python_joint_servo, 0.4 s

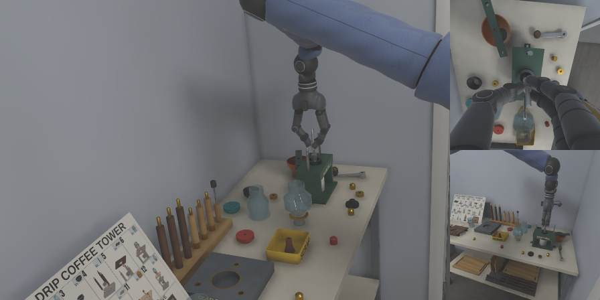R joints 118 27 102 97 61 21 -15, 399 -911 975, -1 0 -100, -93 37 1, 2, tips 0 -13 177, 15 10 178, -15 14 178. Torso joints 685. Base. Camera 506 687 1620, 11 -92 -37, -99 -6 -13
arm.servo_j([2.052, 0.469, 1.789, 1.691, 1.073, 0.372, -0.258])
arm.gripper.move(0.002)
arm.move_thumb(0.000, -0.013, 0.177)
arm.move_index(0.015, 0.010, 0.178)
arm.move_middle(-0.015, 0.014, 0.178)
torso.move(0.685)
base.move(0.000, 0.000, 0.000)

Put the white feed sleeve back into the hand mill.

arm.servo_j([2.026, 0.480, 1.813, 1.689, 1.061, 0.346, -0.260])
arm.gripper.move(0.000)
arm.move_thumb(0.000, -0.011, 0.177)
arm.move_middle(-0.015, 0.012, 0.177)
